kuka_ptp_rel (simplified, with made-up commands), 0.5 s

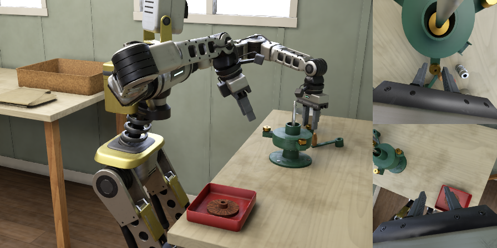R joints 129 55 -104 130 101 -72 -135, 379 -141 1064, 37 21 -91, 50 -86 0, 46. L joints 99 46 -105 82 97 -83 84, 514 276 916, 0 0 -100, -75 66 1, 37. Torso joints 375. Base. Camera 637 -1287 1425, -34 88 -32, 93 36 0

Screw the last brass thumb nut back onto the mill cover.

R: PTP_REL {A1 -0.07, A2 0.06, A3 -0.07, A4 0.08, A5 -0.12, A6 0.08, A7 0.02}
L: PTP_REL {A1 2.20, A2 -0.56, A3 -3.56, A4 0.01, A5 1.89, A6 1.70, A7 58.77}
